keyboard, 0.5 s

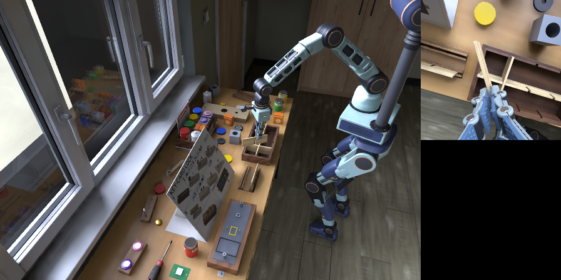R 207 1053 1225, 1 100 1, -23 0 97, 4. Base. Camera 1214, -2 66 75, 100 3 0

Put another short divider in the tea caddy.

> d32 f4 w55 e21 x4
